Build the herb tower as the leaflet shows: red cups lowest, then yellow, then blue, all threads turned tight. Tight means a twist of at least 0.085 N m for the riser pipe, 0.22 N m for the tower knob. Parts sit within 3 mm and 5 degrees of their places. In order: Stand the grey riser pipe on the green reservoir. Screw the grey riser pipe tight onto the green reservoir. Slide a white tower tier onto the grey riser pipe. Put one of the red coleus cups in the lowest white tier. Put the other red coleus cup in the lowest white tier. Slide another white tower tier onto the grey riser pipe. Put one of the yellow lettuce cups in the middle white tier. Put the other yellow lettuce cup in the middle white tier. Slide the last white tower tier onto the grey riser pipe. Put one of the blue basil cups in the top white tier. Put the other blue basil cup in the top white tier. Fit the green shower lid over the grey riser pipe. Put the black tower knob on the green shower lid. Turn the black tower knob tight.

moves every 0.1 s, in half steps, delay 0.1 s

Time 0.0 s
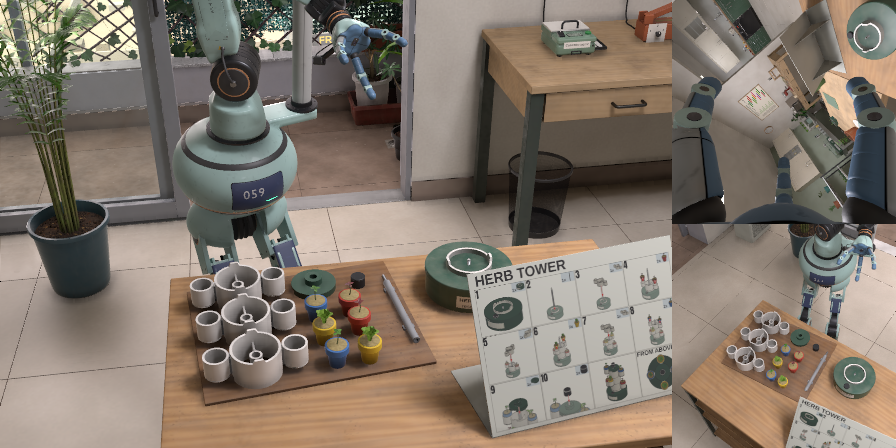C531 R516671694541529414577538550142t500418647i571541647m429541647e418602744

hold
B500502497
B500507491
B501514482
B501520472
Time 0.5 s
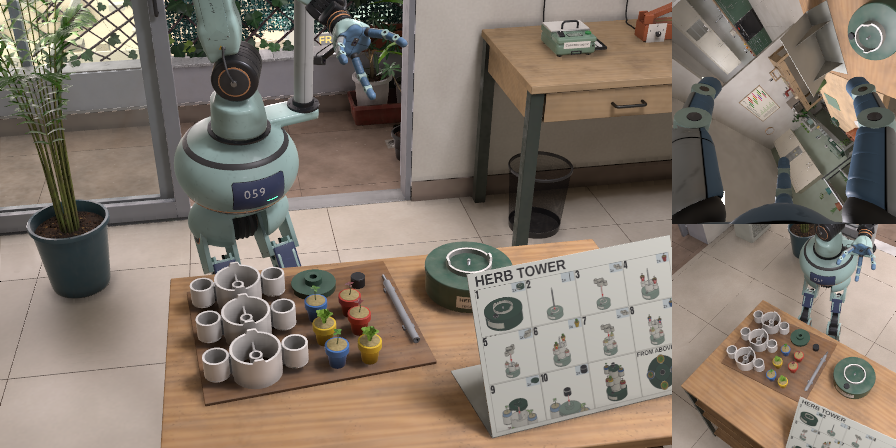C531 R516671693539529413579538548142t500418647i571541647m429541647e421602746

B501526465
B502530459
B502533455
B502534454
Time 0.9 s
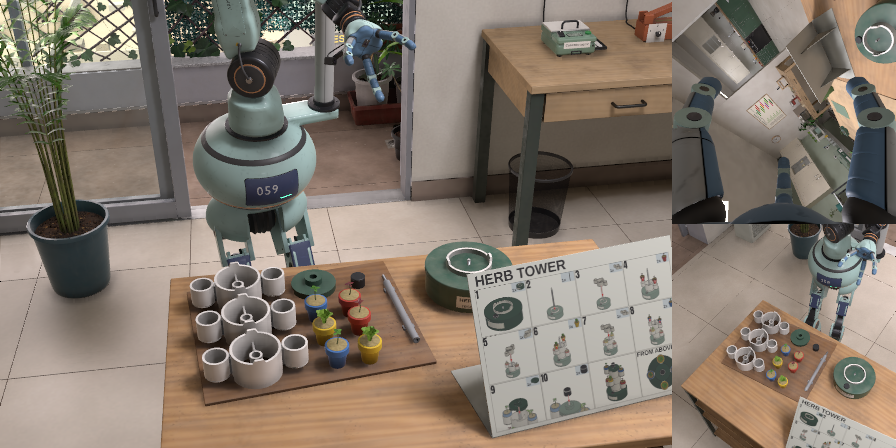C531 R521671688528529409584538539142t500418647i571541647m429541647e432602752

B502534454
B502532456
B502528461
B502524467
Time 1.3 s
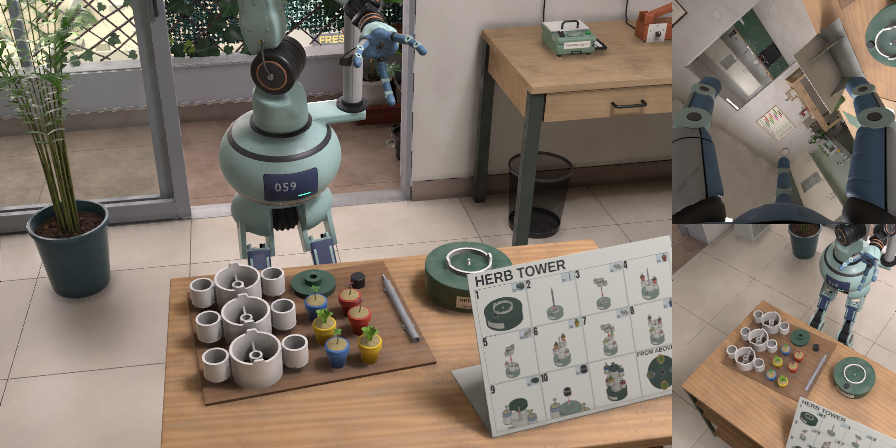C531 R525671683516529406588539527142t500418647i571541647m429541647e446602758

B501518475
B500511484
B500505493
hold
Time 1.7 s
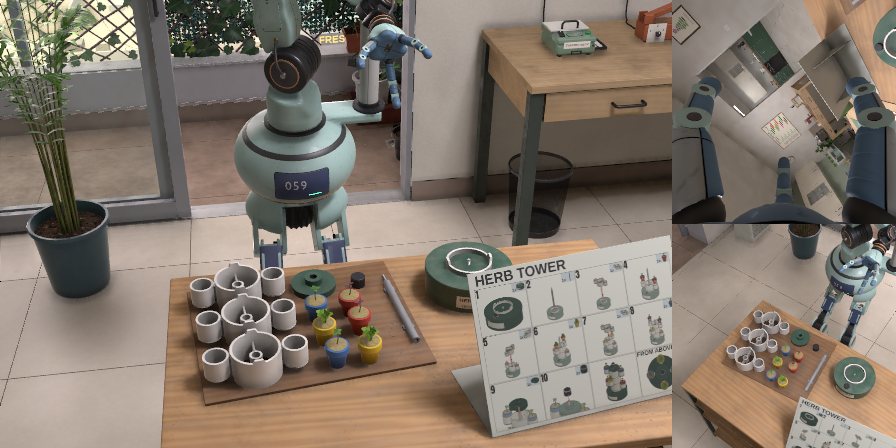C531 R527671681511529405590539522142t500418647i571541647m429541647e451602760

hold
hold
hold
R507502480500498504500t500504500i496498500m504498500
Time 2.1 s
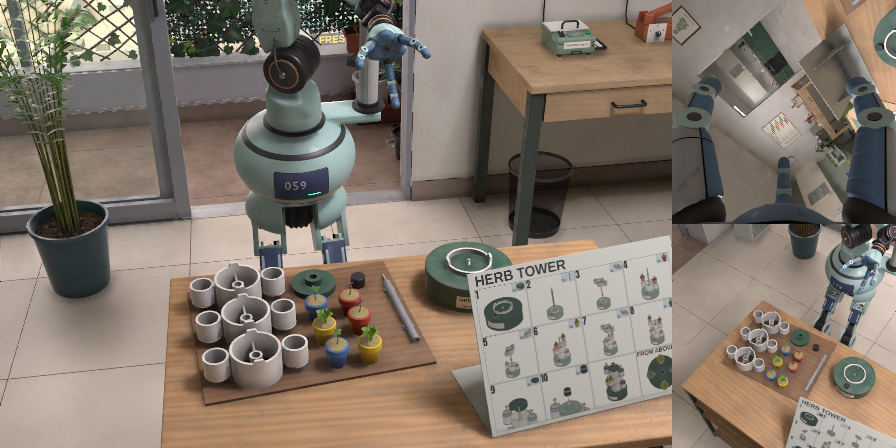C531 R527671681511529405590538522142t500418647i571541647m429541647e451602760

R513504458502496511500t500505500
R521506432501492518500i496498500m504498500
R527508415502488524500t500502501i497498501m503498501
R531510401503484526500t500510503i487492504m513492504
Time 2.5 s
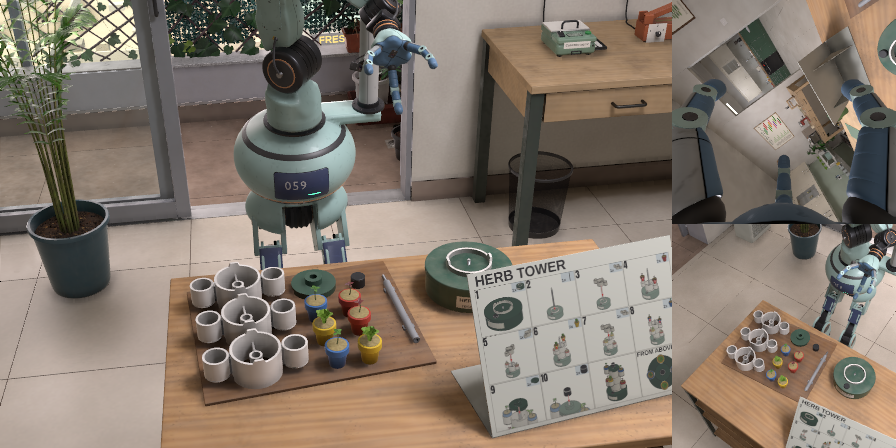C531 R531672667512532406583549528137t500423647i566538647m434538647e460601758

R531510397503482526500t500502501i496498501m504498501
R531510397503478529500t500508501i488493502m512493502
R532508396501476530500t500498499i503502499m497502499
R531508397500474528500t500496498i507504497m493504497
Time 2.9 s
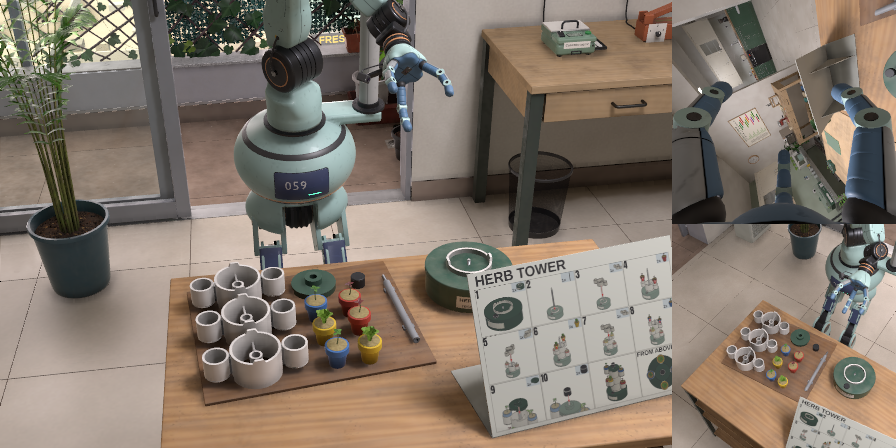C531 R538675645519538409566564541117t500430649i556532650m444532650e472602750

R531510397500472528500
R531510397498470529500
R532508396498468529500
R532508396496466530500
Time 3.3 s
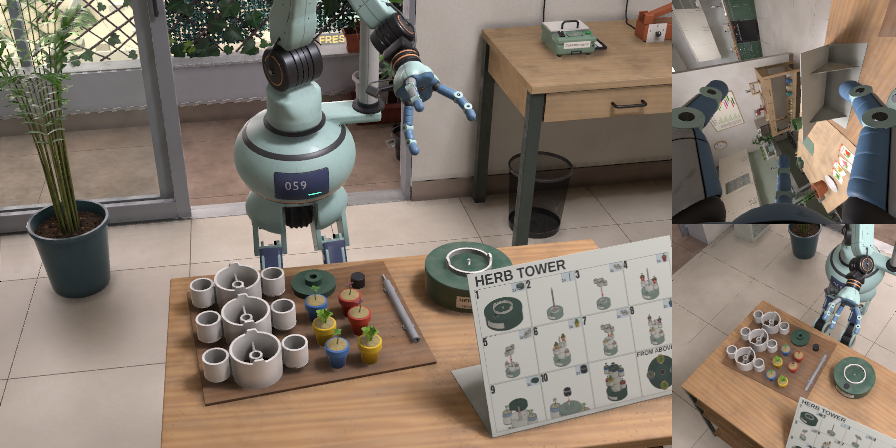C531 R544677622530543415540575552134t500425647i565537647m435537647e481606736

R532508396495466531500
R531508394493464532500
R532508396492464530500
R534508395490464531500
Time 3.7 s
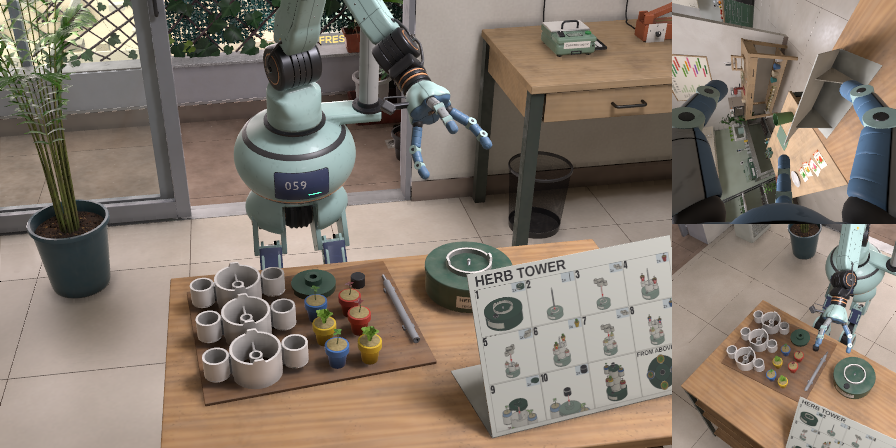C531 R551680600541548423507583556135t500425647i565538646m435538646e487615719

R537506396487464533500
R539504395484464532500
R537506396481464532500
R534508399477466532500
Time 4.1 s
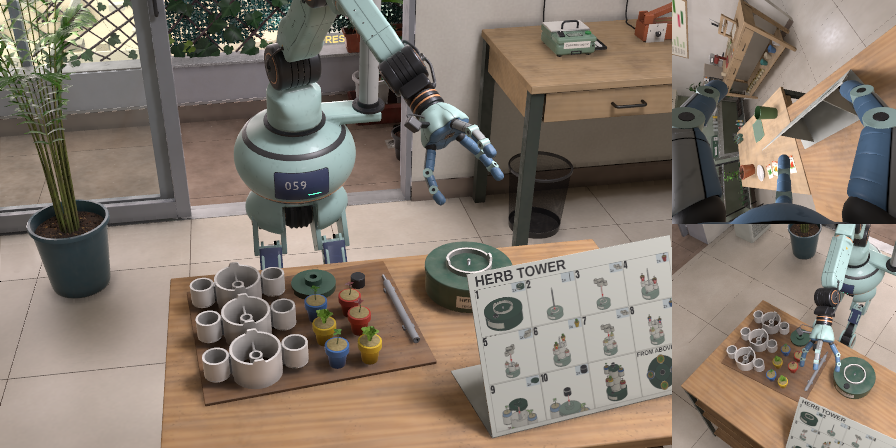C531 R558682577548552430473585544135t500425647i565538646m435538646e493632700

R531508409476470530500
R526506432478478522500
R519502457484486512500
R510498478490492506500
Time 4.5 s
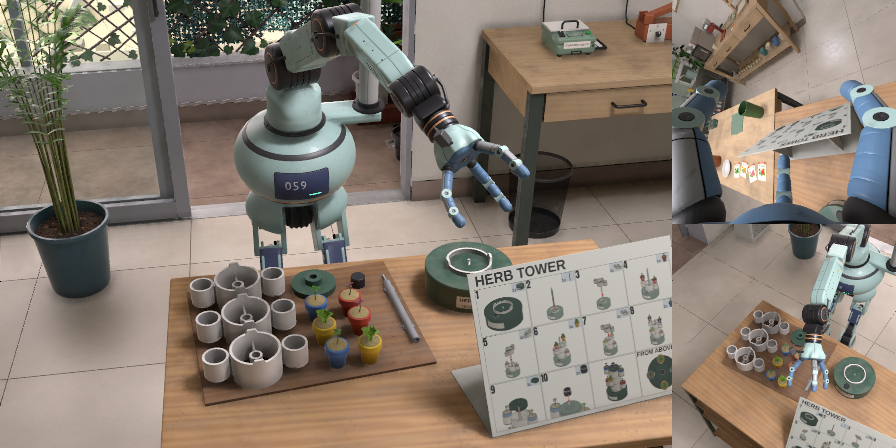C531 R563684562551551431452584526135t500425647i565538646m435538646e498652687

R504500491
hold
hold
R500500500
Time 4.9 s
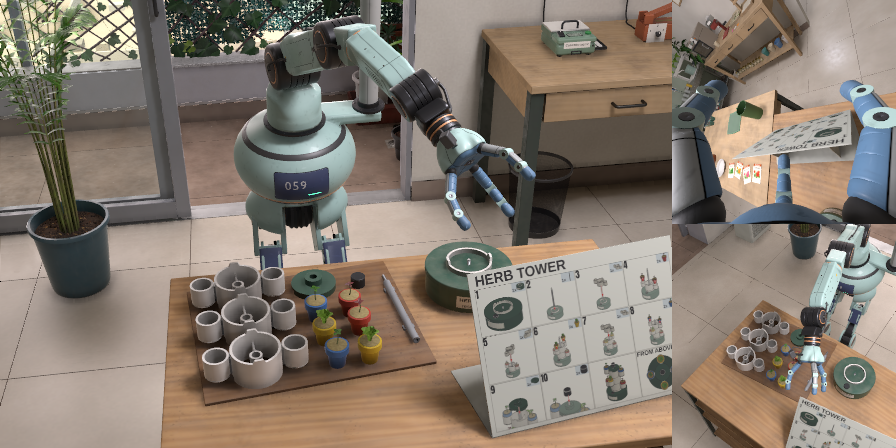C531 R563684561552550430451584524135t500425647i565538646m435538646e498654685

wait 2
R496514509508504493500t500513500i489494500m511494500
R489528520514508485500
R479544533521514476500t500511500i490494500m510494500
R474560543527522471500t500505500i489494500m511494500
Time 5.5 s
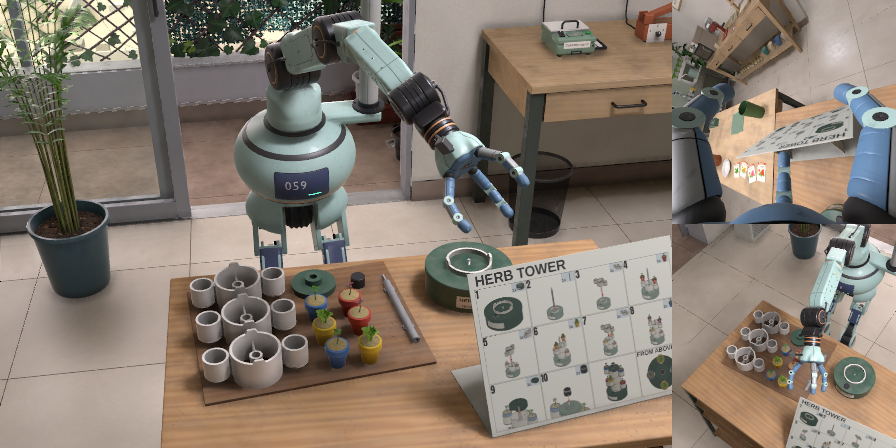C531 R562688564553551432458585531113t500436647i556532646m444532646e496647688

R472568548528530468500t500503500i489494500m511494500
R472572551529536470500t500504500i489494500m511494500
R471574554530540471500t500506500i490494500m510494500
R471574554528542477500t500508500i490494500m510494500
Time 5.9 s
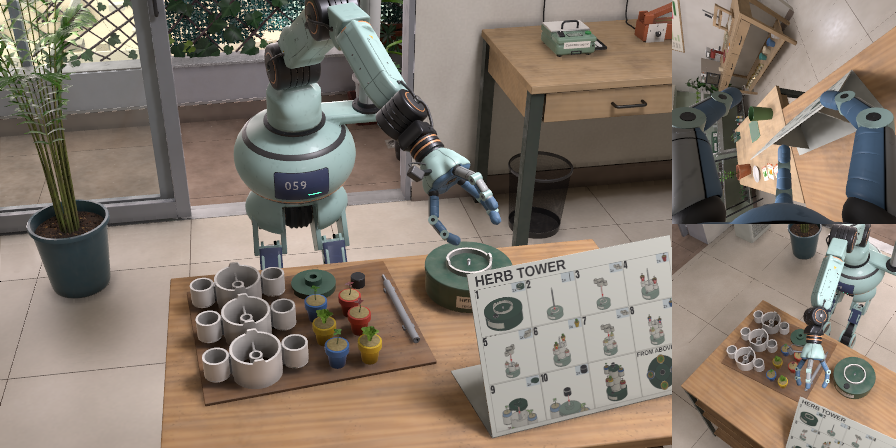C531 R556703575548553430490583555090t500441647i543525646m457525646e494638694

R469576555528544481500t500509500i490494500m510494500
R470576556527546482500t500509500i490494500m510494500
R473572553525544488500t500511500i495497500m505497500
R473568550525542491500t500512500i496497500m504497500
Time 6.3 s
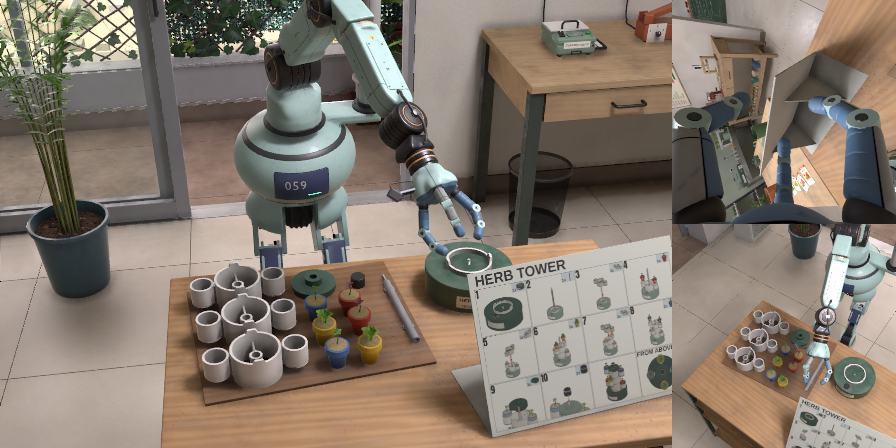C531 R549718586533561428522570568065t500452647i532519647m468519647e496634698

R473570550528542493500t500512500i497498500m503498500
R473572553529544495500t500503499i496498499m504498499
R474574554532546495500t500510497i485491495m515491495
R473572550532548495500t500505499i495497499m505497499
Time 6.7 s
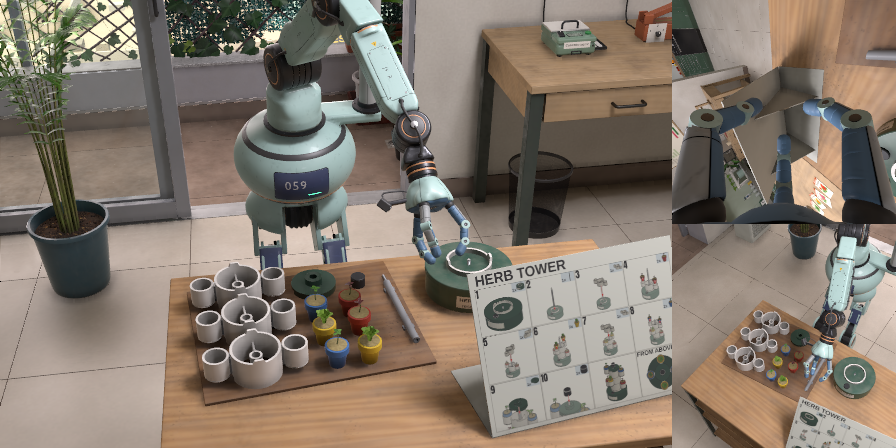C531 R543733597514573433548554569051t500464646i527516646m473516646e500636699

R477568548534546494500t500512497i489494496m511494496
R476568546534544494500t500499502i507504503m493504503
R474564543535544493500t500497502
R474564543537544492500
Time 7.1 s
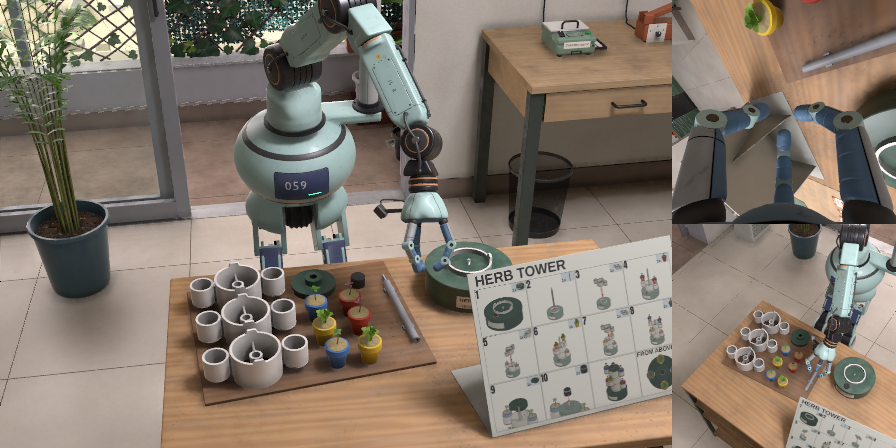C531 R537749608497587452572535559037t500471646i522513645m478513645e503641696

R476560539538542490500
R476560539537540488500
R477556536537538488500
R478552534536536486500
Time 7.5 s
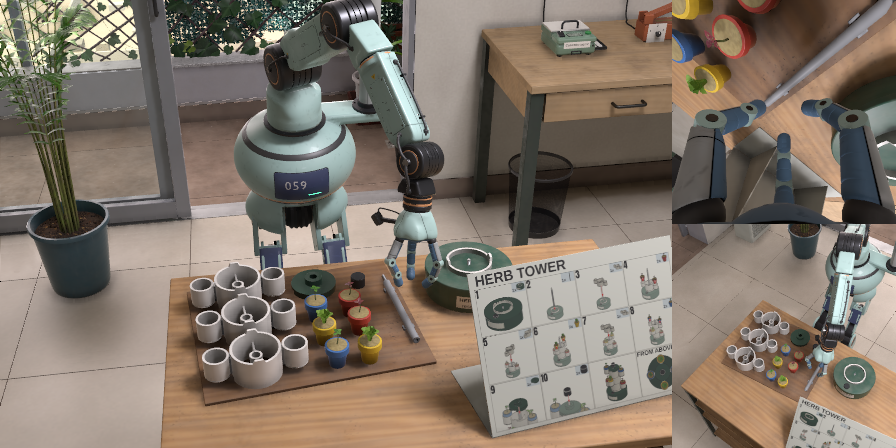C531 R531764618494598482592512538047t500468647i527516647m473516647e502649690

R481542527530530488500
R488530519520520491500
R494516510511510496500
R496506505505504497500
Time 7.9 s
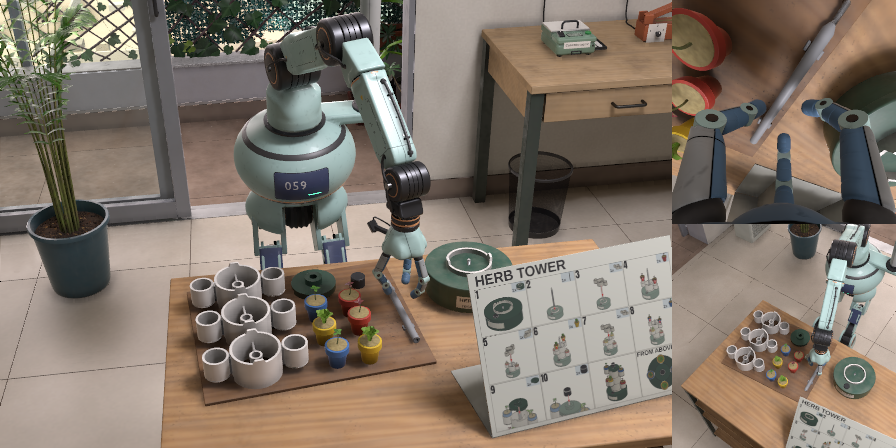C531 R528770623499600499597501523047t500468647i527516647m473516647e500654686

R498502501502502499500
hold
hold
hold
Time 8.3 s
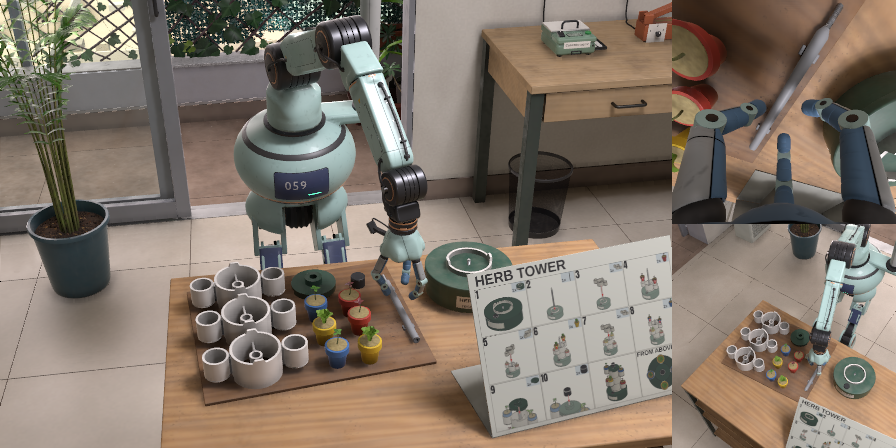C531 R528771623500600500597500522047t500468647i527516647m473516647e500654686

hold
R500516504
R501532509
R501540509
R499542505
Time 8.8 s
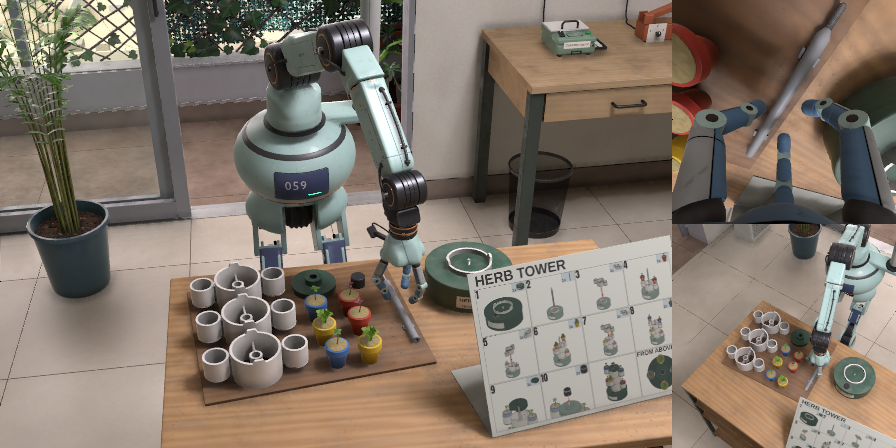C531 R528777625500600500597500522047t500468647i527516647m473516647e500657685

R499540503
R500530500
R500518500
hold
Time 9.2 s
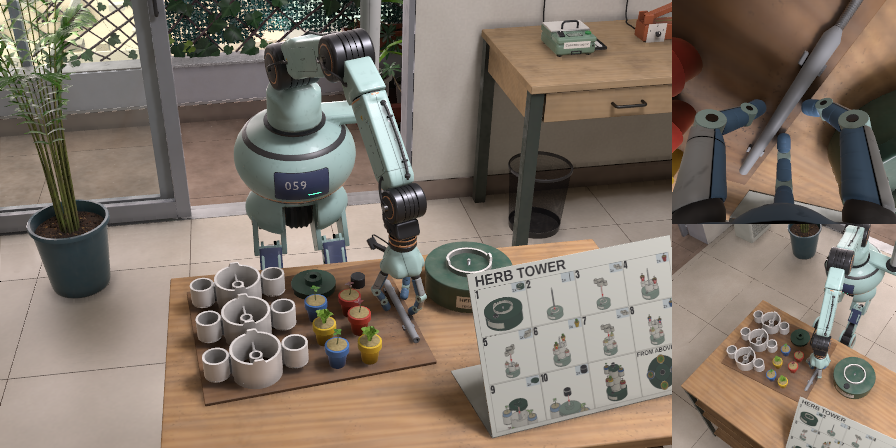C531 R528782625500600500597500522047t500468647i528515647m473515647e501661683

R500506500500498500500m499501500
Ri500501500
hold
Rt500505500i496498500m504498500
R500506500
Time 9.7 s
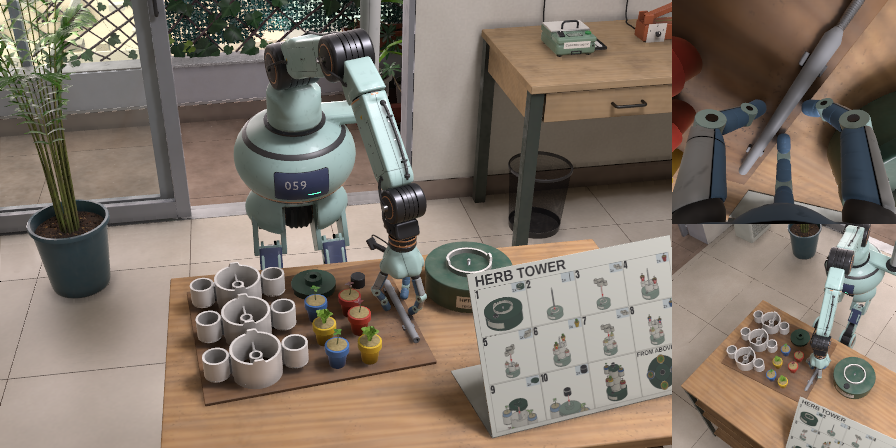C531 R528782625500600500597500523047t500469647i527516646m473515646e501661683

Rt500505500
Rt500506500i496498500m504498500
Ri496498500m504498500
Rt500506499i496498500m504498500
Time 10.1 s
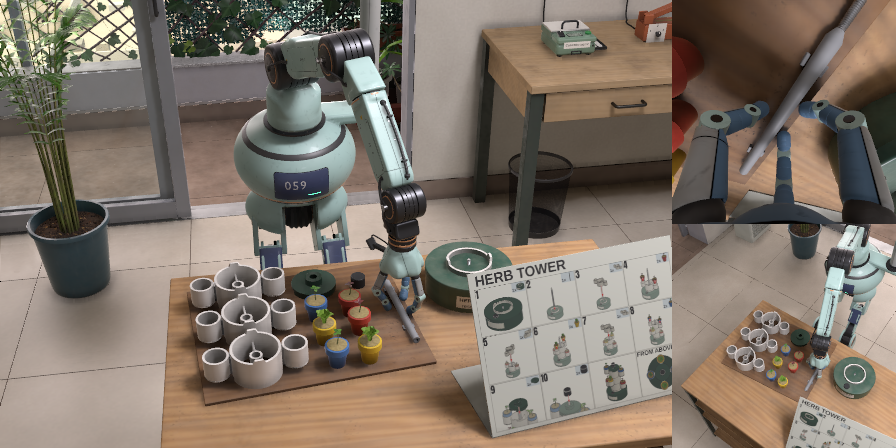C531 R527782625499600500597501523036t500473647i522513646m478513646e501661683

Rt500506499i496498500m504498500
Rt500506499i496498500m504498500
Rt500504500i496498500
Rt500499500m504498500
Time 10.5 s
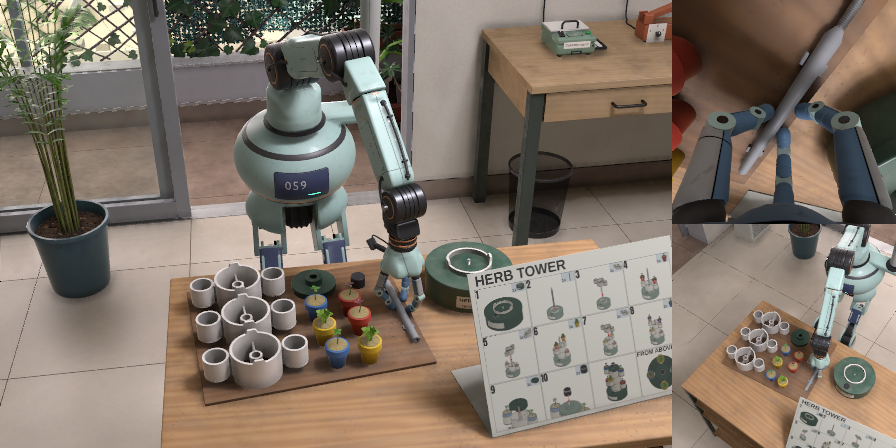C531 R528782625500600500597500523027t500479646i519511646m482510646e501661683

Ri497498500m504498500
Ri497498500
Ri497498501m504498501
Ri497498501m499501501
Ri496498500
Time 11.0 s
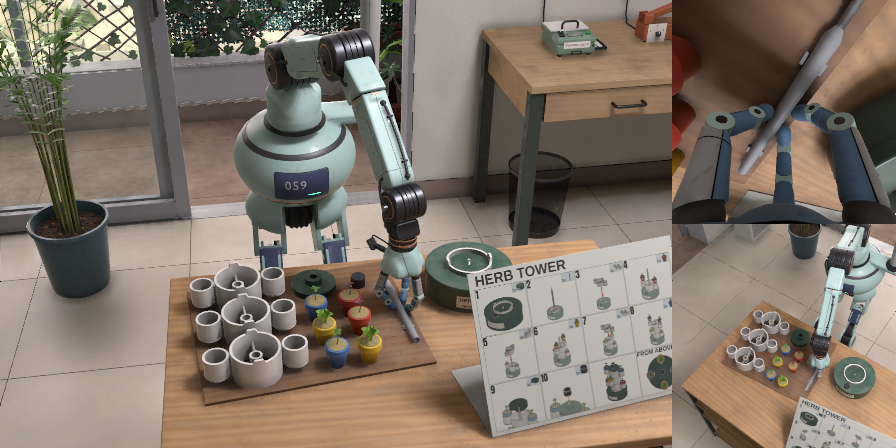C531 R528782625500600500597500523022t500477646i515508647m485508647e501661683

Ri495498500m498501500
hold
Ri496498500
Ri500499500m500501500
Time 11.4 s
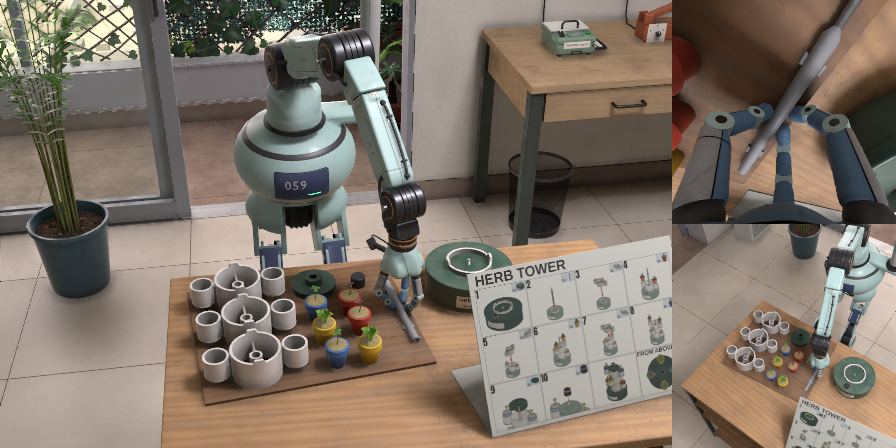C531 R528782625500600500597500523021t500477646i512507647m484509646e501661683

Rt500508497i490494494m511494495
Rt500517492i480488486m521488487
Rt500523488i474484479m526485481
R500502500t500521489i479485482m520487484
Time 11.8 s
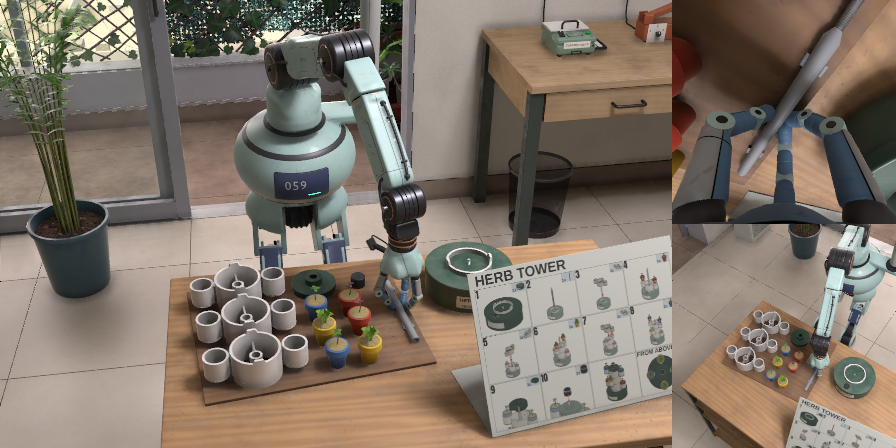C531 R528782625500600500597500523009t500480645i505506643m493506642e501661683

R500490500i481486484m518488486
R500476500
R500462500m518488486
R500456500
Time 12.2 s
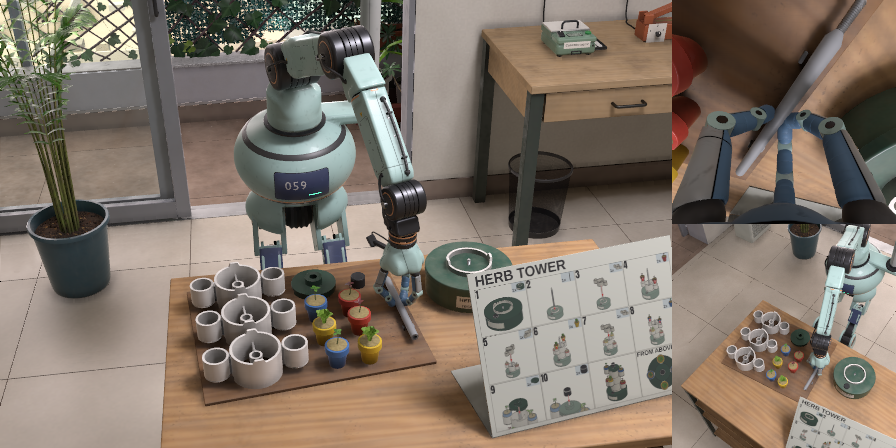C531 R528778625500600500597500523008t500480645i504505642m493505642e500658685

R500460500
R500472500
R500486500
R500496500
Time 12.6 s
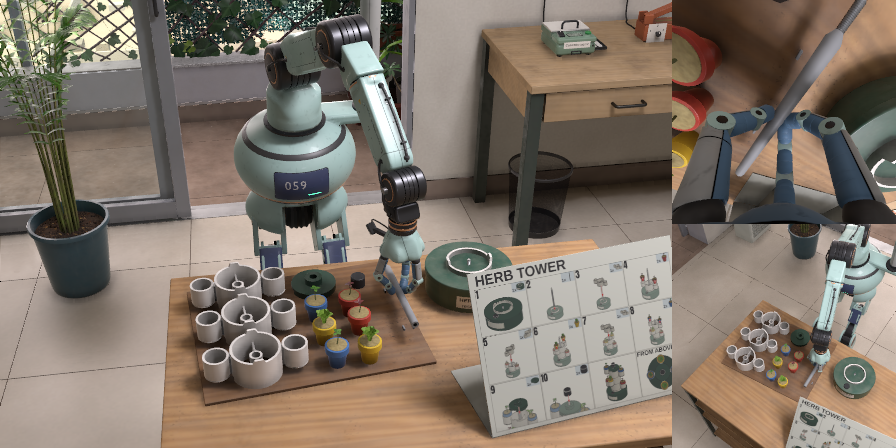C531 R528772625500600500597500523008t500480645i504505642m493505642e500654686

hold
hold
R503492501502508496500
R506480503508518493500
R511470503512526489500
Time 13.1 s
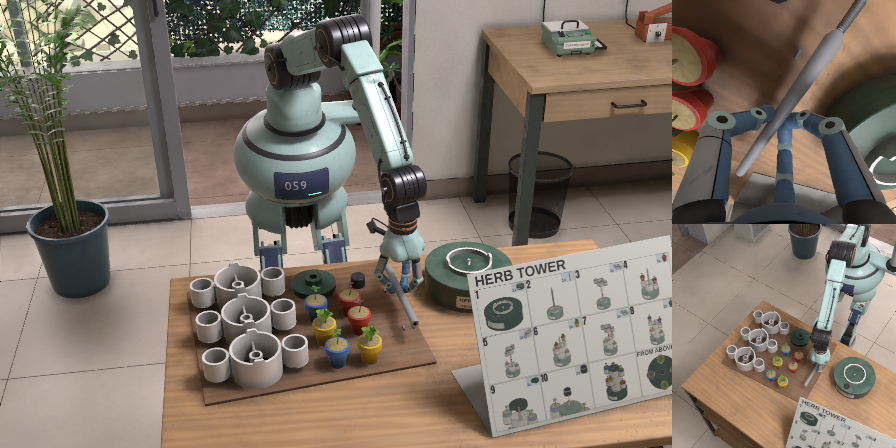C531 R528770625502600502599497517008t500480645i504505642m493505642e499653686

R515462505514532485500
R516456507520536482500
R515454505521536481500
R515456505523536480500
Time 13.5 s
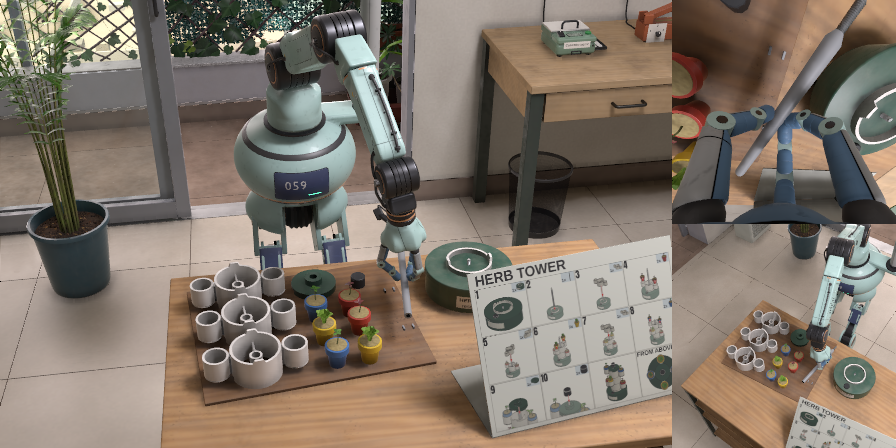C531 R532762627515598511599486494008t500480645i504505642m493505642e495651686

R516456507525536479500
R516454504526534478500
R517456506526530478500
R518458508528530477500
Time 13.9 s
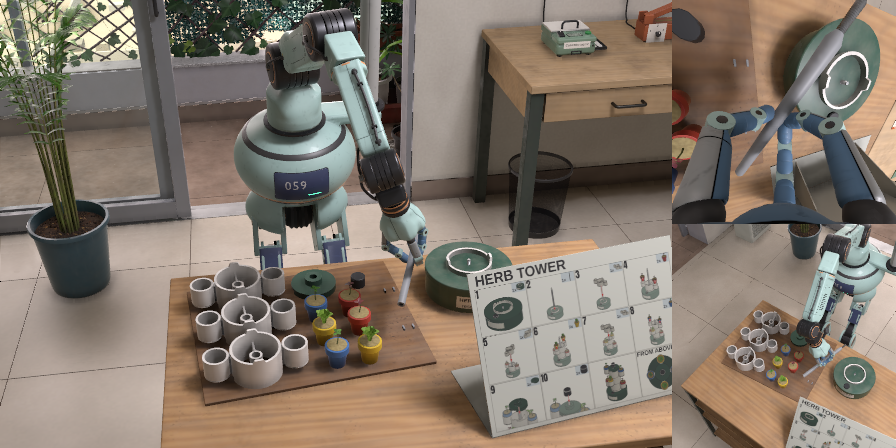C531 R536752628534591523590475465008t500480645i504505642m493505642e491650685

R521460509530528476500
R524466509532526475500
R528468512532524475500
R531472514533522474500
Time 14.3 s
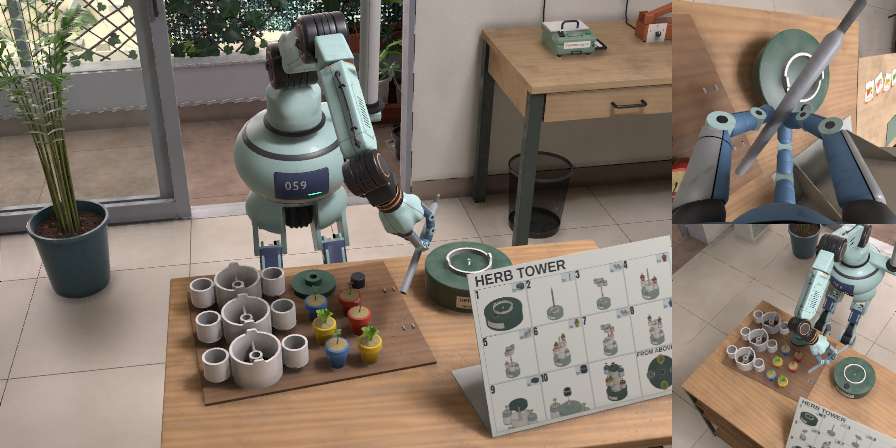C531 R542743631555577532575471441008t500480645i504505642m493505642e488652683

R534476515535518473500
R537478516537516472500
R538478515538514474500
R538478515538514474500
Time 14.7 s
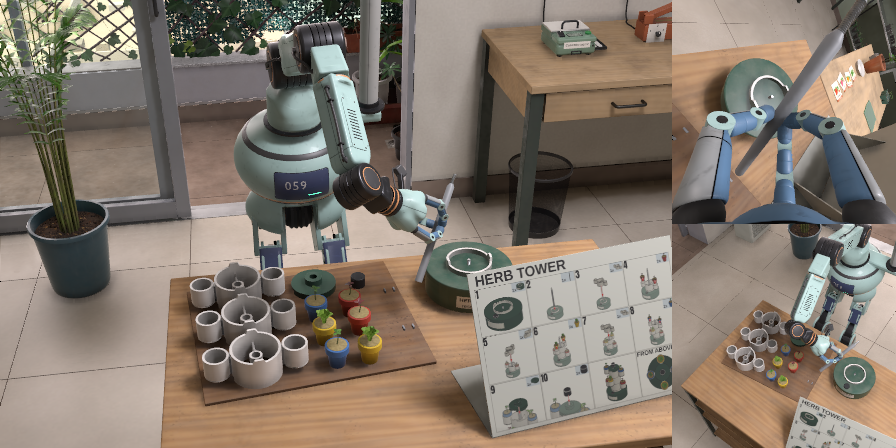C531 R551736634575551542559477423008t500480645i504505642m493505642e487658680

R539480517537512472500
R540480518537510472500
R540480518539508471500
R538482518537506472500
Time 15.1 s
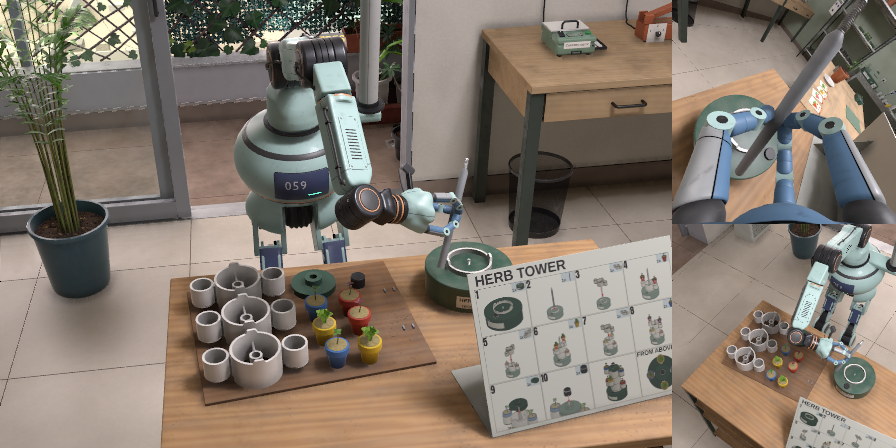C531 R559731638585526545550487414008t500480645i504505642m493505642e489665678

R534486515532504475500
R525500511521502481500
R515514505514500488500
R506514503
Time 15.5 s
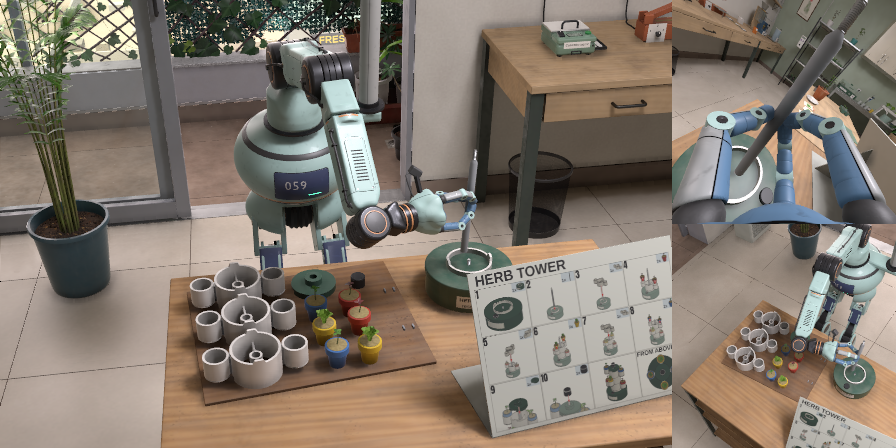C531 R566730640589501546546498411008t500480645i504505642m493505642e492674676

R503506501
hold
hold
hold
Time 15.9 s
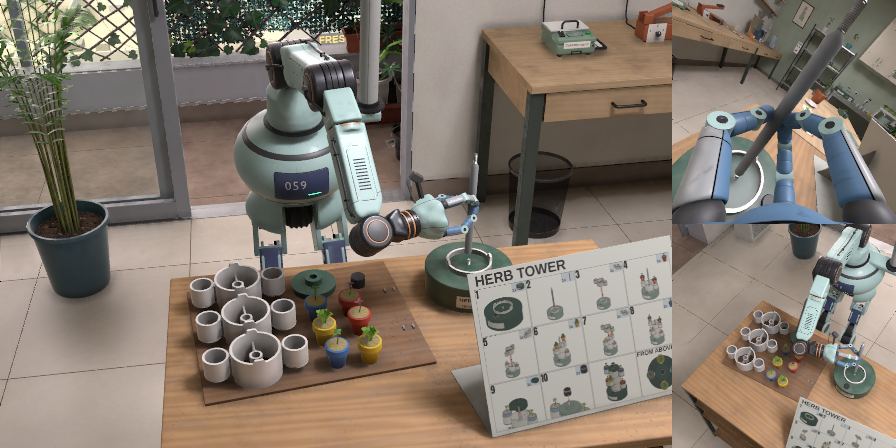C531 R566730641589501546546498411008t500480645i504505642m493505642e492675676

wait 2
R503512501
R505524501499500498500
R505526501
R503522501
R500518500
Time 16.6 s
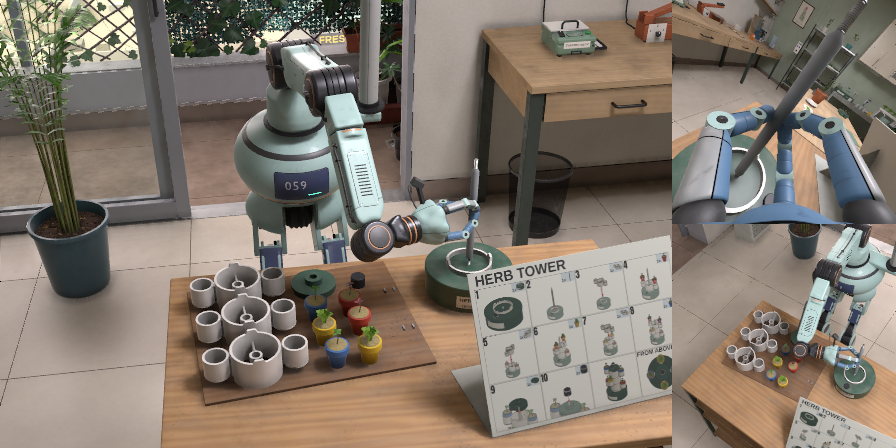C531 R567735641589500547547497412008t500480645i504505642m493505642e493679675

R500516500
R500512500
hold
R501502502
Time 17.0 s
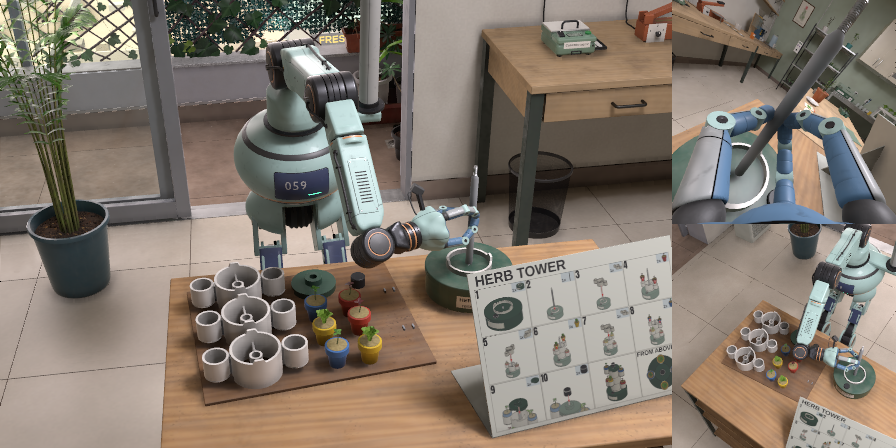C531 R567738641589500546546497411008t500480645i504505642m493505642e493681675

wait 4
Rt500511495i490492493m510494494
Rt500499500i499500500m501500500
Rt500498500i502501500m498501500
Rt500496500i503502500m496502500
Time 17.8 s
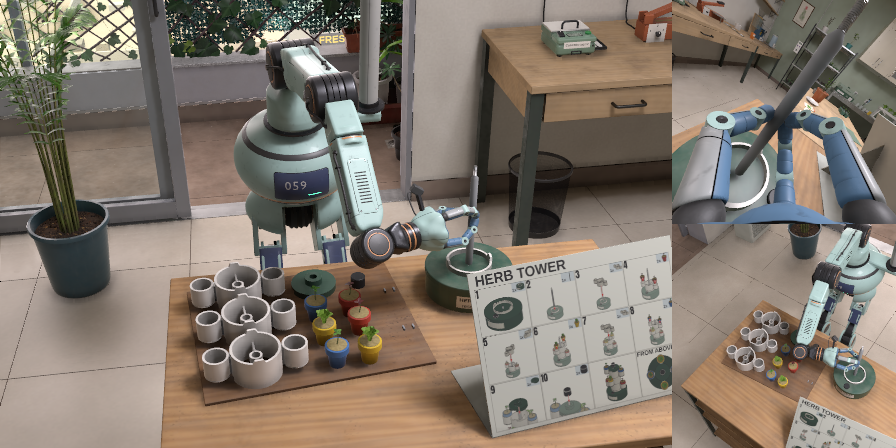C531 R567738640589500546546497411011t500478645i505507643m493506643e493681675

Rt500490500i516508501m487506501
Rt500486501i524511502m482509503
Rt500492501i522509503m483508504
Rt500499501i511504502m490505503
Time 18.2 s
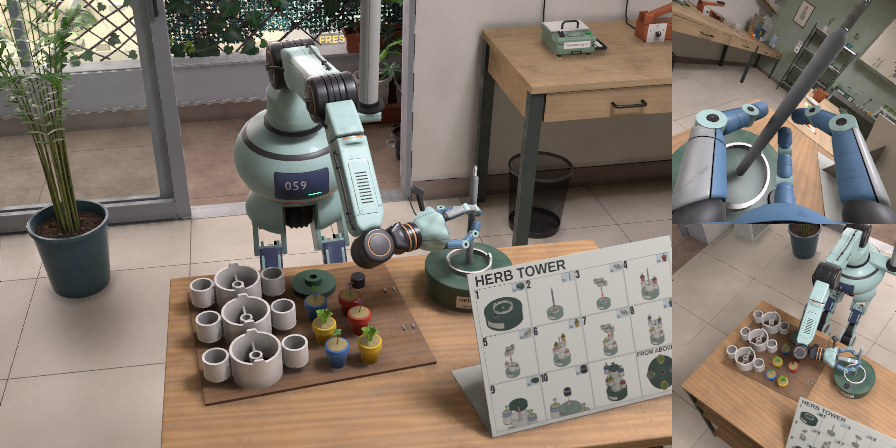C531 R567738641589500546546497411046t500465646i526516645m476514645e493681675

hold
Rt500501500
R500496500498500504500
R501488502494500510500m499500500
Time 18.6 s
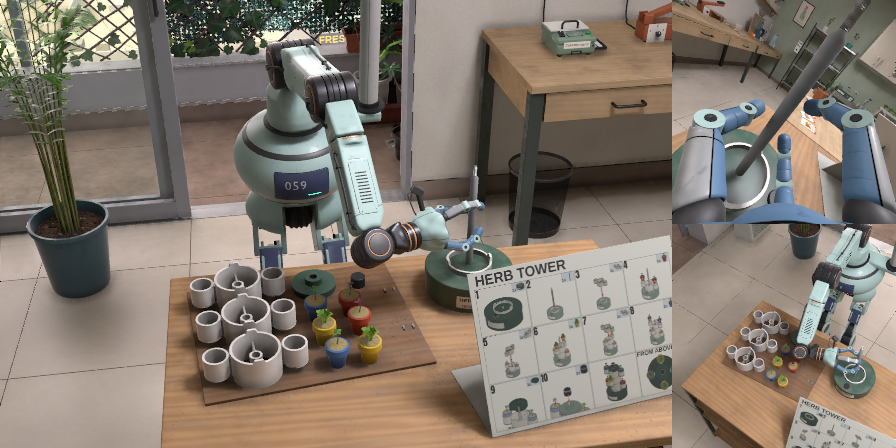C531 R567738641589501546546497411050t500467647i529517646m472516647e493680675

R502478503492500518500
R503470505487502526500
R501464506483500531500
R500460507482500533500
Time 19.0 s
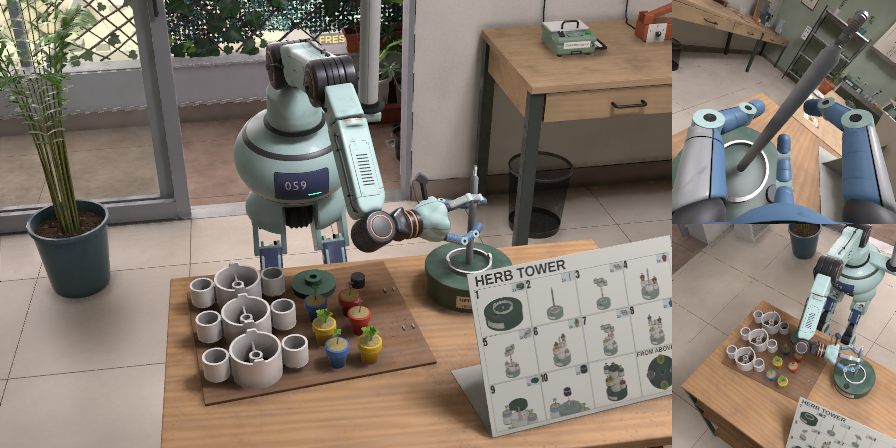C531 R567733642588517545546497411050t500467646i529517646m472516647e493665679

R501458506481500536500
R503458505481500536500
R503464505481500536500
R502470503481500536500
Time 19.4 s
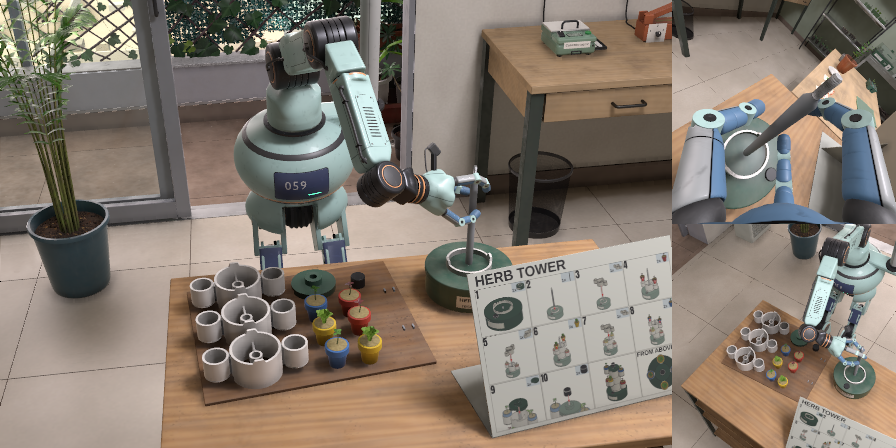C531 R567725643579545541547498412050t500467646i529517646m472516647e493648687

R502476503483500535500
R504480502483502535500
R504484502483502535500
R503486501481500536500
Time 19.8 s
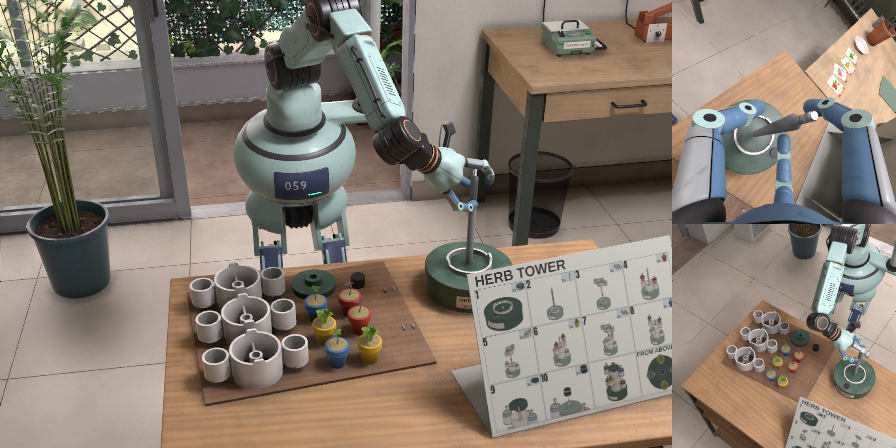C531 R567721643562572532546499411050t500467646i529517646m472516647e496638695

R503486501481500536500
R504486502483500535500
R504486502481500536500
R503486501480500534500
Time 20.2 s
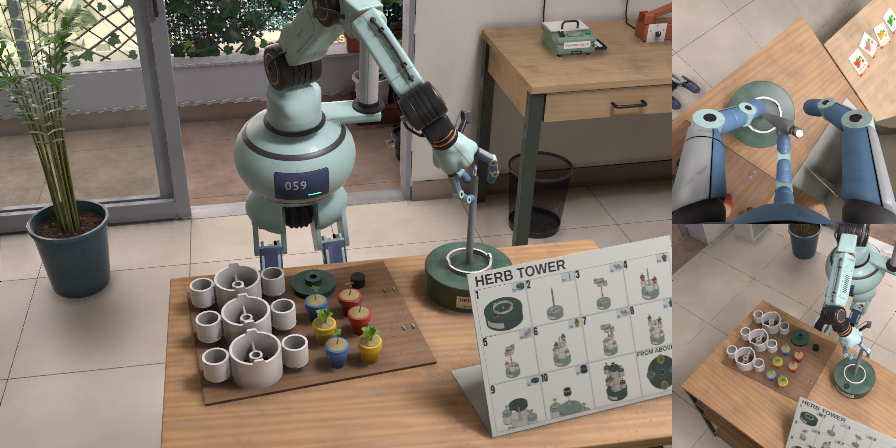C531 R567719643543587523547499412050t500467646i529517646m472516647e500634701

R503486501482502533500
R504486502483502535500
R504488502483500535500
R504490502482500533500
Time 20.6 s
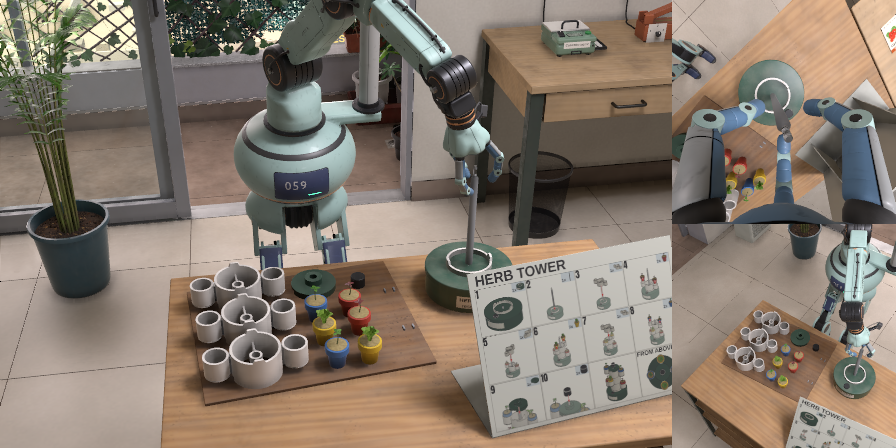C531 R567716643516598508546500411050t500467646i529517646m472516647e506633705

R503490501485500527500
R503492501490500519500
R501496502494500513500
hold
